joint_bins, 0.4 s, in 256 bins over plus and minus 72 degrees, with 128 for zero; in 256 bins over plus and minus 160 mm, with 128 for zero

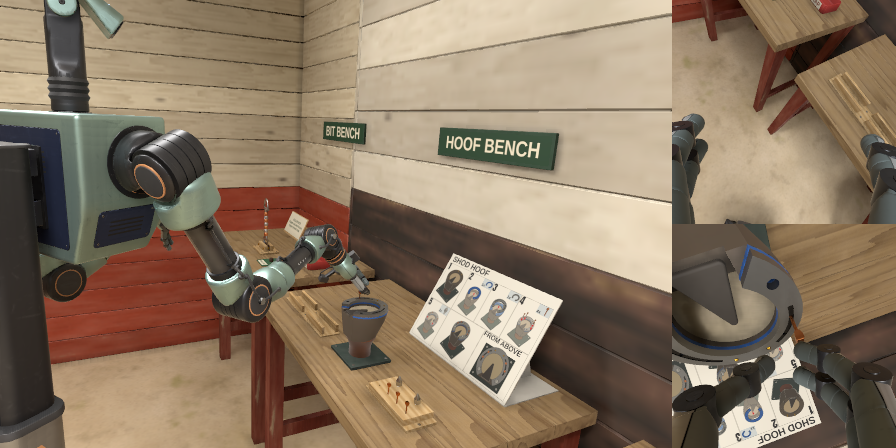R joints 24 3 82 -16 -66 -41, 690 -324 201, 63 -29 -72, 64 71 28, 15, tips 0 -16 145, 12 16 147, -12 15 146. L joints 5 0 126 0 -89 111, 545 235 280, 67 -1 -75, 27 -93 25, 126, tips 0 75 145, 12 -74 147, -12 -74 147. Torso joints 840. Base. Camera -456 -837 675, 86 46 -22, 48 -87 4

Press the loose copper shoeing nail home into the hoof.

128 128 123 127 133 129 29 128 128 128 128 128 128 128 128 128 128 128 127 128 128 128 255 128 128 128 128 128 128 128 128 128 128 128 128 128
